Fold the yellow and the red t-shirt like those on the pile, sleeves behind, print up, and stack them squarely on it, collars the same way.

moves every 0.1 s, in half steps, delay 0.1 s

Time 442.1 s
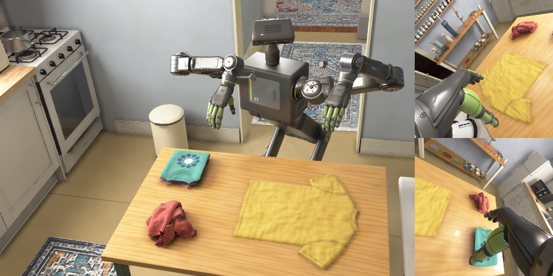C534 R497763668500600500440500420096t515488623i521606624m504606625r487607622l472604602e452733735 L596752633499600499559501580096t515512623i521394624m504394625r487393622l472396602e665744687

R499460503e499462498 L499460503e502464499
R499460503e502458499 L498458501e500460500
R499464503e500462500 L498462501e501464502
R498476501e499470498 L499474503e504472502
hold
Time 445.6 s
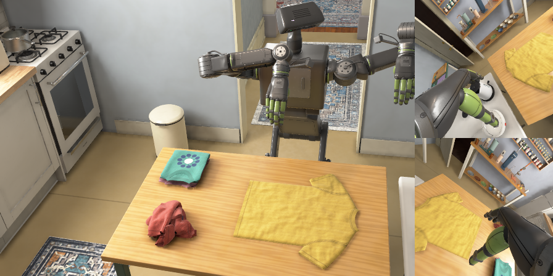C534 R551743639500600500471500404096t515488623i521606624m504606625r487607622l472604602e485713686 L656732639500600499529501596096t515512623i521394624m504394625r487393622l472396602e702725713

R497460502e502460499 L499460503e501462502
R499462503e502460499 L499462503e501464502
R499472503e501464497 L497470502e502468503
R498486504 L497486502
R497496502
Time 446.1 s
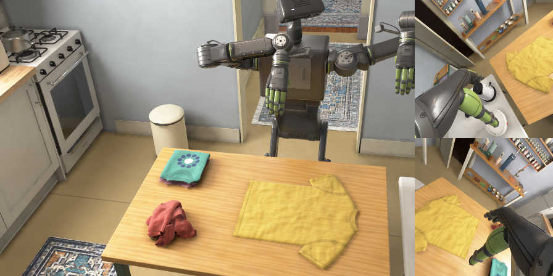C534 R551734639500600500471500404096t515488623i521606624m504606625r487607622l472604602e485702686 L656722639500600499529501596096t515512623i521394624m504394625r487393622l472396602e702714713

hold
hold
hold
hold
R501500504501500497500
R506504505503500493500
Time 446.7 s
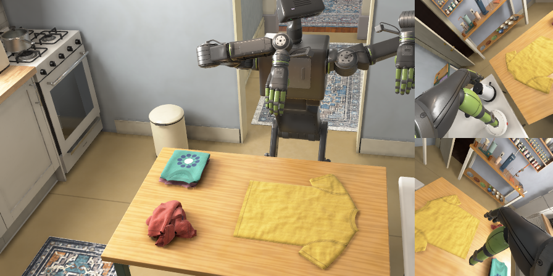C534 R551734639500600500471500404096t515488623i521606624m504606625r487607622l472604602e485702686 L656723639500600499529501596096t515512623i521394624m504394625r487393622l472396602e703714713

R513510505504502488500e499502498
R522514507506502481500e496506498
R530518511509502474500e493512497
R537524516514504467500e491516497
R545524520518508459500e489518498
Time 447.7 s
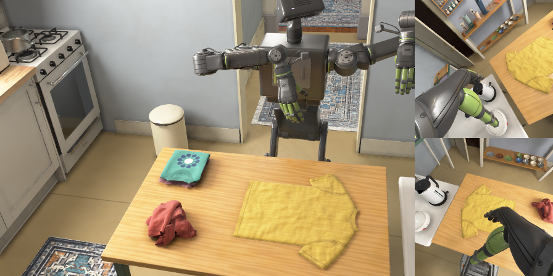C534 R573743647559578522472545415096t515488623i521606624m504606625r487607622l472604602e480710685 L656723639500600499529501596096t515512623i521394624m504394625r487393622l472396602e703714714

R560484532555532431500e484536499
R553472524564536430500e481540501
R545462516572540429500e479542502
R534454504580544429500e482542502
R518452488587546429500e480542506
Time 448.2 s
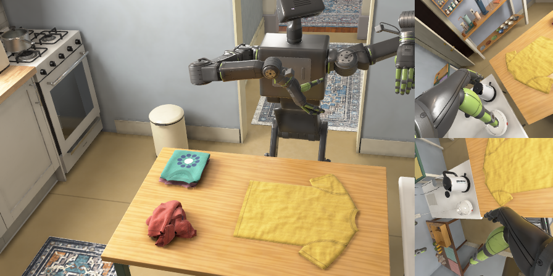C534 R592734653599503516502595468096t515488623i521606624m504606625r487607622l472604602e474722686 L656723639500600499529501596096t515512623i521394624m504394625r487393622l472396602e703714714

R502456472594546429500e477548509
R487462456600548430500e478548510
R471474443602548430500e479548512
R455494431607548429500e482550512
R442514426607546429500
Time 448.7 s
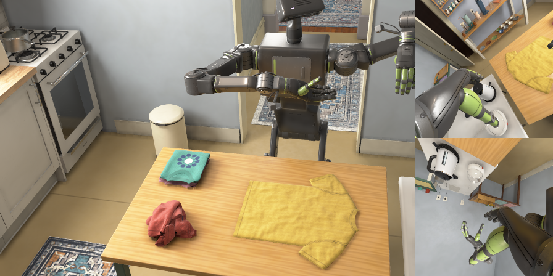C534 R588723639573456448565566537096t515488623i521606624m504606625r487607622l472604602e469735689 L656723639500600499529501596096t515512623i521394624m504394625r487393622l472396602e703713714

R431538424608546431500
R423558429606546432500
R417582438604550432500
R415600454599552435500e486544519
R414612469594554439500e485534520
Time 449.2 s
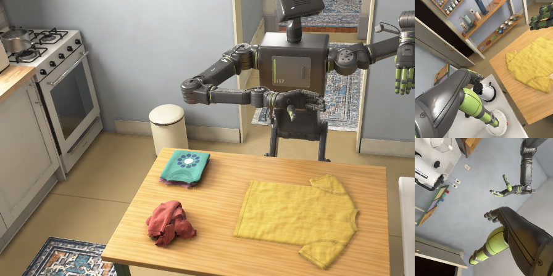C534 R569738618525501403595479525096t515488623i521606624m504606625r487607622l472604602e465744693 L656723639500600499529501596096t515512623i521394624m504394625r487393622l472396602e703713714

R416620487589554442500e487532521
R420622504580556448500e492532520
R424624520575558454500e492532520
R432618535568556458500e491522518
R437612546563554464500e492520517
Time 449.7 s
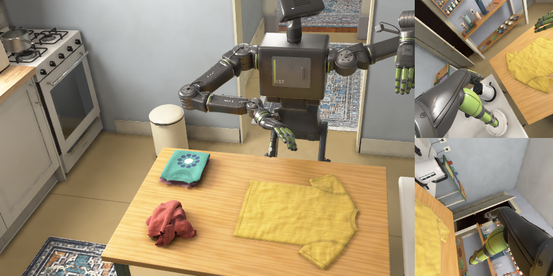C534 R545774617498570429563445444096t515488623i521606624m504606625r487607622l472604602e462754699 L656723639500600499529501596096t515512623i521394624m504394625r487393622l472396602e703714714

R442600554556552472500e494518516
R450588558550550478500e496520515
R455574558544546482500e497518514
R462562558538540488500e496514512
R468552553532534493500e497512509
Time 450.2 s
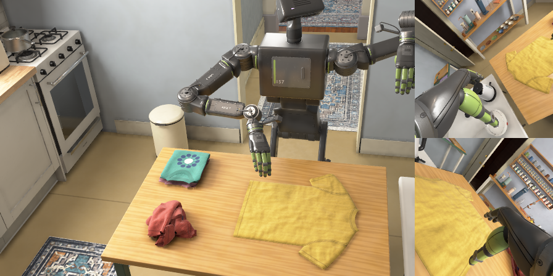C534 R530803633498597476511476404096t515488623i521606624m504606625r487607622l472604602e459759704 L656723639500600499529501596096t515512623i521394624m504394625r487393622l472396602e703714713

R474540547525528495500e497506507
R480530538519522496500
R485520527513516498500
R491512518509510499500
hold
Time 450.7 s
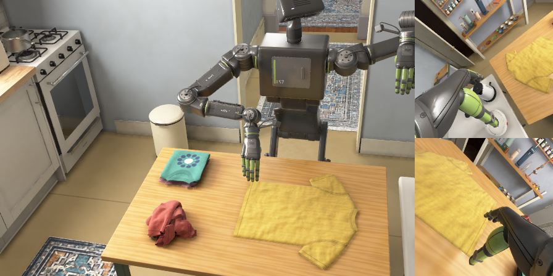C534 R524814645500600498486498401096t515488623i521606624m504606625r487607622l472604602e459762707 L656723639500600499529501596096t515512623i521394624m504394625r487393622l472396602e703714713

R498498504
hold
R498498501
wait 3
R498496504
hold
hold
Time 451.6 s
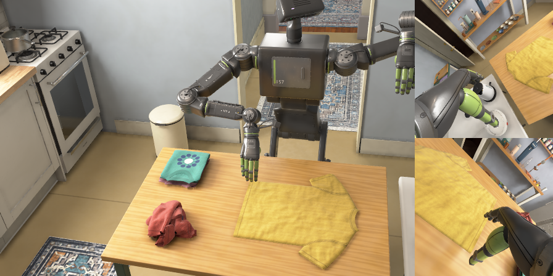C534 R523814646500600500484500401096t515488623i521606624m504606625r487607622l472604602e459762707 L656723639500600499529501596096t515512623i521394624m504394625r487393622l472396602e703714713

hold
L498500501
L501510494500498500500
L500526483503494501500e501510484
L501546473506490498500e503516476
L498566462506488498500e503524469
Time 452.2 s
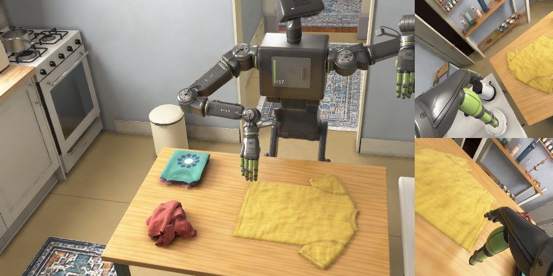C534 R523814646500600500484500401096t515488623i521606624m504606625r487607622l472604602e459762707 L656727636500600501526499597096t515512623i521394624m504394625r487393622l472396602e703715712

L495582457506486498500e504534463
R498498501 L488598455507486495500e503540454
L480610456505488494500e498542448
L467620459505492494500e496542447
L456624467503496493500e492544445
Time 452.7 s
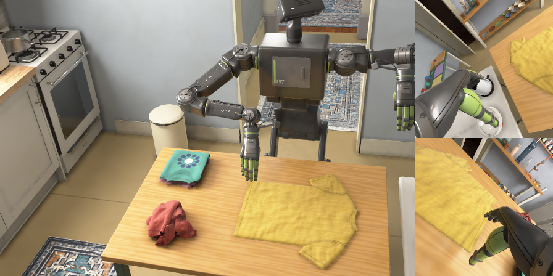C534 R523814646500600500484500401096t515488623i521606624m504606625r487607622l472604602e459762707 L653754624503600508514492599096t515512623i521394624m504394625r487393622l472396602e704725701

L441630477502500492500e488552443
L429624488498504494500e482552442
L419618502496508498500e479552444
L413608514494512499500e479546449
L408596524493516500500e472546449
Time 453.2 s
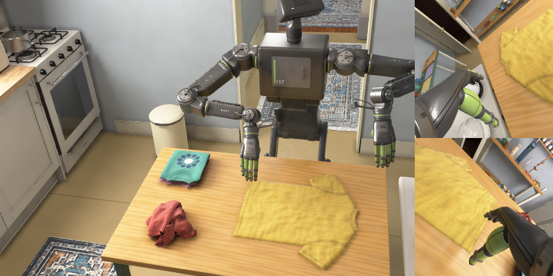C534 R523814646500600500484500401096t515488623i521606624m504606625r487607622l472604602e459762707 L635789619508599508517491598096t515512623i521394624m504394625r487393622l472396602e700739685

L404584534493518505500e473542453
L411572544495518506500e472534459
L420556545496520508500e472532466
L431542545496518508500e476528473
L442534542497514507500e479524476
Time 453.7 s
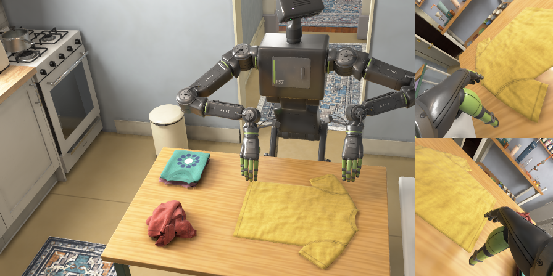C534 R523814646500600500484500401096t515488623i521606624m504606625r487607622l472604602e459762707 L610810629504600502535497594096t515512623i521394624m504394625r487393622l472396602e692749673

L455522533497512507500e483518482
L471514525499508506500e490510490
L486504512
L496498505
hold
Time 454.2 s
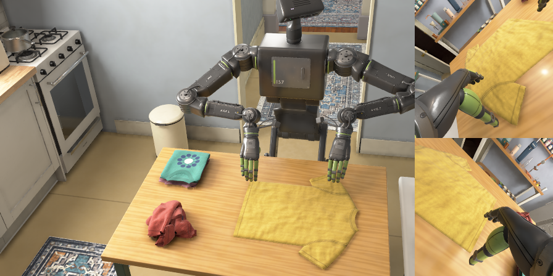C534 R523814646500600500484500401096t515488623i521606624m504606625r487607622l472604602e459762707 L601815635500600500542500591096t515512623i521394624m504394625r487393622l472396602e688754668

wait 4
L499496503
hold
hold
L499498503
hold
Rt500504501i500496501m500495500r500495500l500497502 Lt500496501i500504501m500505500r500505500l500503502
R498502501t500512501i500488501m500488500r500488500l500491505 L501500504t500489501i500512501m500512500r500512500l500509505
R498506501500502500500t500511501i500486501m500488500r500488500 L499504506i500514501m500512500r500512500
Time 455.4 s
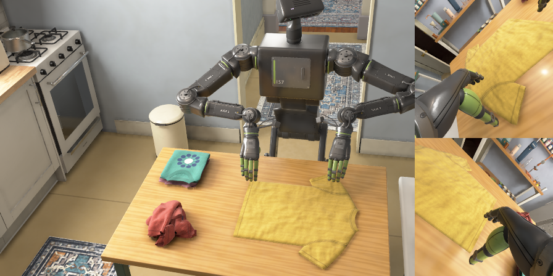C534 R523814646500600500484500401096t515490624i521603625m504604625r488604622l472603603e459762707 L601814635500600500542500591096t515510624i521397625m504396625r488396622l472397603e688754669

R499510503t500513500i500488500m500488500r500488500l501491504 L498510508500498500500t500487500i500512500m500512500r500512500l501509504
R499512503500502500500t500512500i500489500m500488500r500488500l501490503 L500514510500496500500t500488500i500511500m500512500r500512500l501510503
R498514501500504500500t500512500i500489500m500488500r500488500l501490502 L500514510t500487500i500511500m500512500r500512500l501510502
R498516501500504500500t500513500i500489500m500488500r500488500l500486501 L500514510500498500500t500487500i500511500m500512500r500512500l500514501
R499516503500504500500t500511500i500489500m500488500r500489500l500488500 L501514509500496500500t500497500i500501500m500501500r500505500l500506500
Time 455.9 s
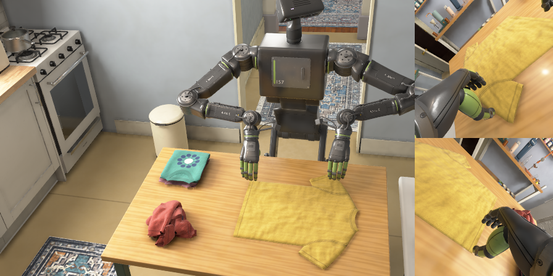C534 R523818646500600500482500402058t515510624i521582626m504584625r488584622l473586609e459764707 L601818637500600500540500592058t515490624i521418626m504417625r488416622l473414609e687755669

R499514503500504500500t500502500i500499500m500499500r500494500l500495500 L500514507500496500500t500488499i500505499m500502499r500505500l500505500
R499514503500504500500t501511498i500494499m500497499r500496500l500497500 L498514508500496500500t500497500i500504500m500505500r500504500l500502500
R498516501500504500500t500503500i500498500m500497500r500498500 L500514510500496500500t500497500m500505500
R500514500t500499500i500499500m500498500 L501514509500496500500m500504500
R501514502497504499500t500508499i500494499m500497500 L501514509500496500500t501490499i500505500
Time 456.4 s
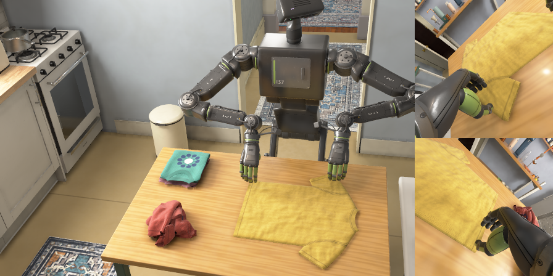C534 R523823646500600501478501402038t515522624i521574625m504575625r488574622l473576609e461767707 L601823639500600500537500593043t515482624i521424626m504423625r488424622l473422609e687758669

R499514503t499500500i500499500m500499500 L501514509500496500500t500499500i500501500m500501500
R499514503500504500500t500507499i500496499m500498499 L501514509500496500500t500501500i500499500
R499514503500506500500t500496501i500503501m500499500 L500516510500496500500
R499516503e505504497 L500516510500496500500
R498516501500504500500m500500501 L501514509499496498500
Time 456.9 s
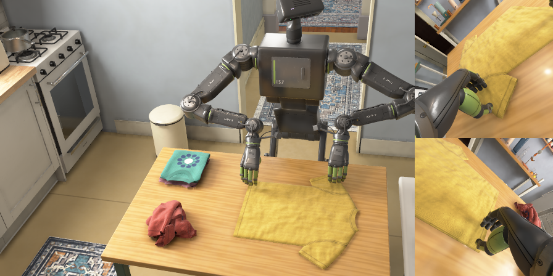C534 R523827646500600500474500403034t515523624i521572625m504573625r488574622l473576609e462770708 L602827641499600501533500594041t515481624i521425626m504424625r488424622l473422609e686761669

R498514501500504500500 L501514509499496498500t500501500
R499510503500504500500 L500510507500496500500
R501506502 L499506506
L499504503500498500500
R499500503 L499500503
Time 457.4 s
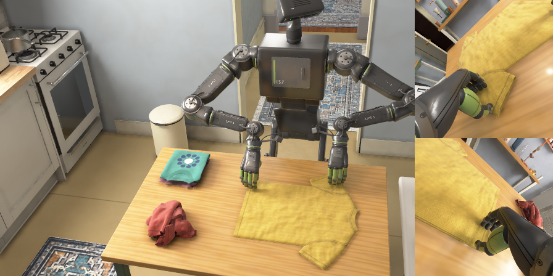C534 R523831646500600500471500404038t515521625i521573626m504573626r488574622l473576609e463771707 L602831643500600500530500595042t515481624i521425626m504424625r488424622l473422609e685763670

hold
hold
R498502501 L501500502
R498504501 L501504502
R499506503 L498506501
R499506503 L498506501
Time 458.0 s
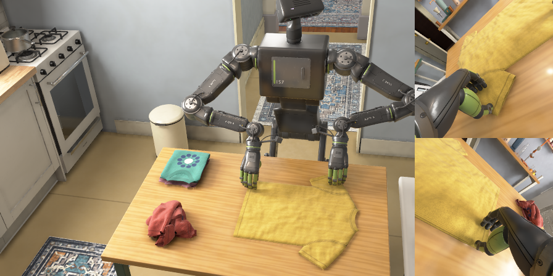C534 R523832646500600500471500404038t515521625i521573626m504573626r488574622l473576609e463771707 L602832643500600500530500596042t515482624i521425626m504424625r488424622l473422609e685764670

R499506503 L499506503
R501506502 L499506503
hold
R499500503
Rm500501500
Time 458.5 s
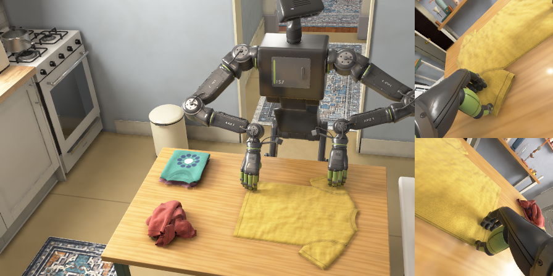C534 R523833646500600500471500404037t515521625i521573626m504573625r488574622l473576609e464772708 L602833643500600500530500596042t515482624i521425626m504424625r488424622l473422609e684765670

hold
hold
R499504503i500500499 L499500503
R499506503 L499504503
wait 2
R497504499t500505500i500497500m500496500r500495500l500495500 L499502498t500496500i500505499m500505500r500505500l500505500
R498504497 L498502497i500505500
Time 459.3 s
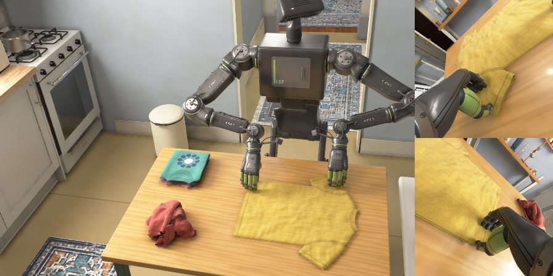C534 R523833646500600500471500404038t515521624i521574625m504573625r488574622l473576609e464772708 L602834643500600500530500596042t515482624i521425625m504425625r488424622l473422609e684765670

R498504497i500497501m500496501r500495500l500495500 L498502497t500496500i500505500r500505500l500505500
R496506498t500505500i500497501m500496501r500495500l500495500 L499502498t500496500i500504500m500504500r500505500l500505500
R495506496t500505500i500497500m500495500r500495500l500495500 L498502497i500505500m500504500r500505500l500505500
R497506495t500505500i500495500m500495500r500495500l500495500 L498502497t500496500m500504500r500505500l500505500
R498506497t500506500i500496500m500495500r500495500l500495500 L498502497t500496500i500504500m500504500r500505500l500505500
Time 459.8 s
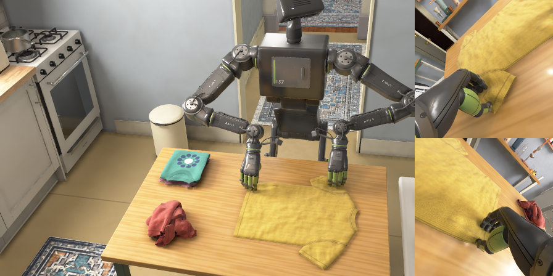C534 R523833644500600500471500404026t515526625i521568625m504566625r488566622l472568609e464772707 L601834641500600500530500596030t515476624i521431625m504431625r488432622l473430609e684765669

R496506498i500496500m500495500r500495500l500495500 L498502497t500496500i500505500m500504500r500505500l500505500
R495506496t500506499i500496500m500495500r500495500l500495500 L498502497t500496500m500504500r500505500l500505500
R495506496t500507499i500496500m500495500r500495500l500495500 L498502497t500496500i500504500m500504500r500505500l500505500
R495506496i500496500m500495500r500494500l500495500 L498502497t500495500i500505500m500504501r500505500l500505500
R496506498i500496500m500495500r500494500l500495500 L498502497t500495500m500504501r500505500l500505500
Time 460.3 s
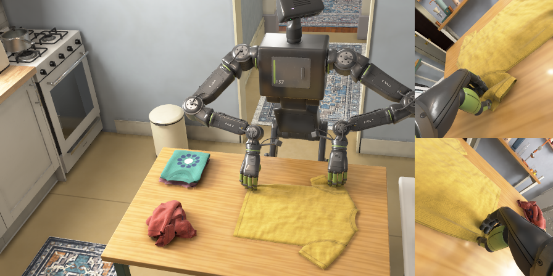C534 R522833642500600500472500404013t515532624i521561625m504559625r488558622l472560609e464772707 L601834640500600500530500595019t515471624i521437625m504437625r488440622l472437609e683765669

Rt500504500i500497500m500495500r500494500l500494500 L498502497t500495500i500505500m500504500r500505500l500505500
Rt500505500i500497500m500495500r500494500l500494500 L498502497t500495500i500505500m500505500r500505500l500505500
Ri500496500m500495500r500494500l501494500 L499502498t500495500i500505500m500505500r500506500l500506500
Rt500503500m500495500 Lt500495500i500505500m500504500r500506500l500506500
Rt500501499i500496500m500495500 Lt500494500i500505500m500505500r500506500l501506500
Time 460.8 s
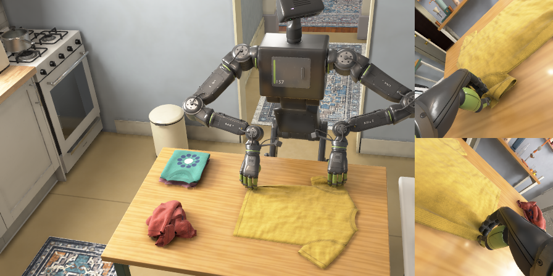C534 R522833642500600500471500404004t515535625i521556625m504552625r487549622l472552610e464772707 L601834638500600500530500596005t515465625i521444625m504444625r488448622l472445609e683765668

Ri500495500m500495500l500499500 Lt500494500i500506500m500505500
R498506504 Lt500493500i500506499m500505500
Ri500494499m500499499 Lt500494499i500506498m500506500
Rt501508499i500497499m500498499 Lt500489497i500507498m500503499
Rt502519494i500492496m501495497 Lt502477491i499513495m501505497
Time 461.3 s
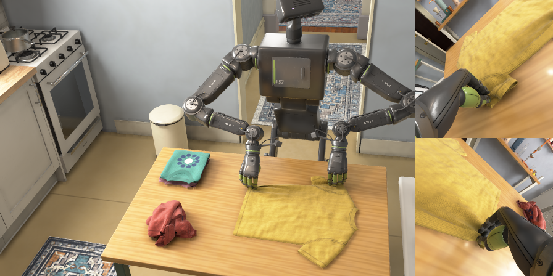C534 R522833641500600499471499404002t515533625i521551626m504548626r488547622l472549610e464772707 L600833638500600500530500595000t515463626i521448626m504449626r488453622l473451609e683765668

Rt503529488i499487493m501492496 Lt503466485i498518492m501507495
Rt504533485i499486493m501490495 Lt504465483i497520491m501509495
Ri498486493
hold
Rm501491495
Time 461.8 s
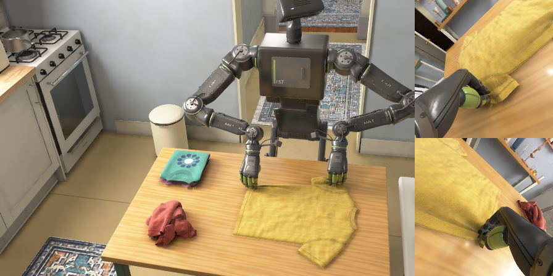C534 R522833642500600500471500404000t514536624i519549625m504547625r488547622l472549610e464772707 L600834638500600500530500595000t515461626i522448626m505449626r488454622l473451609e683765668

hold
hold
hold
R498502501502500499500 L500492500
R498496501504500499500 L499480498502500499500
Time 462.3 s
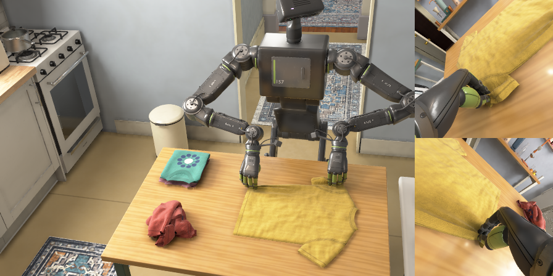C534 R522833642500600500471500404000t515537624i521550625m506547626r488547622l472549610e464772707 L601834638500600500530500596000t515461626i522448626m505449626r488454622l473451609e683765668

R499490498508502497500 L497466492504500499500e499478488
R498484497508502497500 L497456488506500498500
R497482495508500497500 L495456486506500498500
R497484495511500498500 L493462483506500498500
R498488494512500497500 L491468477508500497500
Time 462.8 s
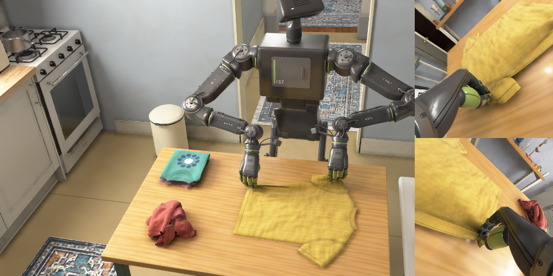C534 R522831641502600506471507405000t515537624i521550625m506548626r488547622l472549610e464770705 L600825636501600505529495595000t515461625i522448626m505449626r488454622l473451609e683760666

R497490492512500497500 L489472469509500496500
R496490491511500495500e501484487 L487474463511500498500
R495490489511500495500 L485476460511500498500
R495490489511500498500 L483478458509502496500
R496494491512500497500 L485484457509502496500
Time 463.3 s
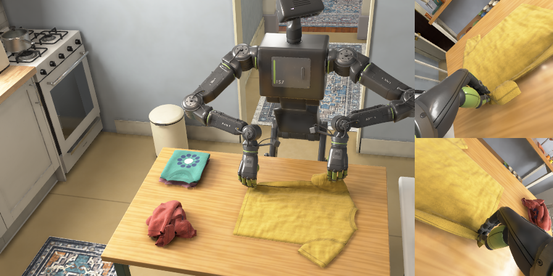C534 R521828639506598518471519406000t515537624i521550625m506548626r488547622l472549610e465766702 L597818627504599514529486595000t515461625i522448626m505449626r488454622l473451609e678758660

R495496489512500497500 L485490457511500498500
R495498489514500495500 L485496457512500497500
R494500487514500495500 L485502457512500497500
R495502486514500495500 L485506457512500497500e462496473
R495502486514500495500 L485510457512500497500
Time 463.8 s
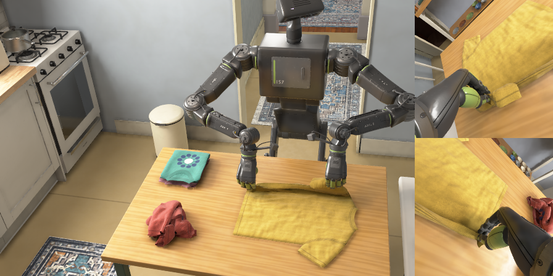C534 R520828636509595530472532409000t515537624i521550625m506547626r488547622l472549610e467765698 L593816615507597525529474592000t515461625i522448626m505449626r488454622l473451609e670758653

R494502487517500496500 L485512457512500497500
R494502487517500496500 L486514461509500496500
R494504487514500495500 L487516463509500496500
R495506489512500497500 L489520466511500498500
R496506491512500497500 L489524469509498499500
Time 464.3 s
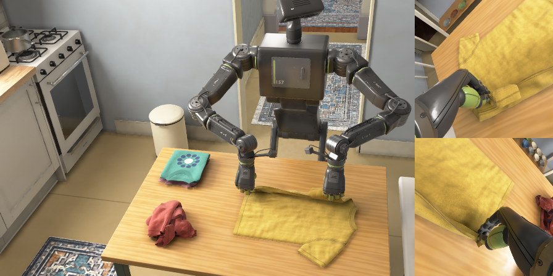C534 R519829632514589544474546415000t515537624i521550625m506547626r488547622l472549610e472764693 L589820603511593536528462588000t515461625i522448626m505449626r488454622l473451609e658758647

R496506491512500497500 L490530471508498497500
R496508491512500497500 L492532474508500497500
R497506492509500496500 L492528481506500498500
R498502497505500497500 L494520487503500498500
R498500501502500499500 L497510495
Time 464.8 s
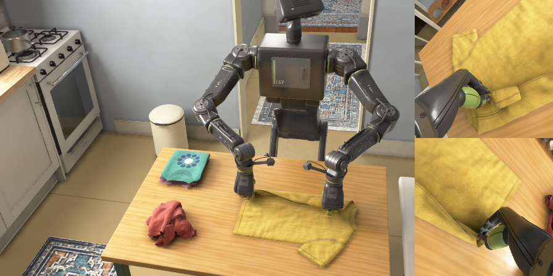C534 R518831629517583554476556421000t515537624i521550625m506547626r488547622l472549610e477765689 L587829595513589544526454585000t515461625i522448626m505449626r488454622l473451609e647762644

hold
hold
hold
L501498502
R497500499 L500498500
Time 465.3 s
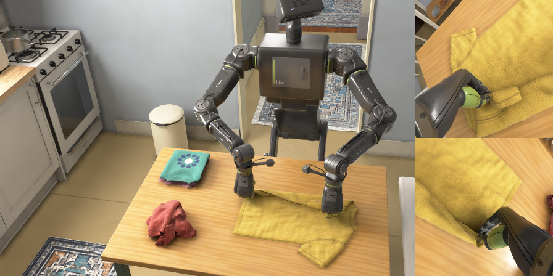C534 R518831629517582555476557421000t515537624i521550625m506547626r488547622l472549610e477765689 L587830595514588545526453584000t515461625i522448626m505449626r488454622l473451609e645762643

R497498495503500501500 L498498497
R498498489504500499500 L497498492
R497498488503500498500 L496500491
R495498489503500498500 L496500491
R495498489504500499500 L496500491
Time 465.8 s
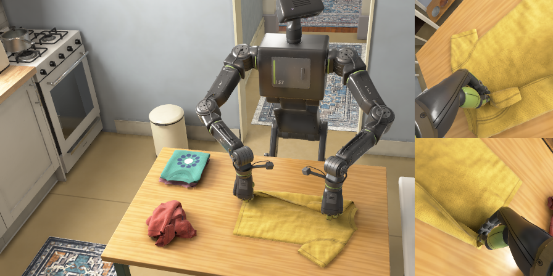C534 R517832626518580557477560423000t515537624i521550625m506547626r488547622l472549610e480765687 L586831592514588545526453584000t515461625i522448626m505449626r488454622l473451609e643762643

R495498489504500499500 L497498492
L498498497
hold
hold
hold
hold
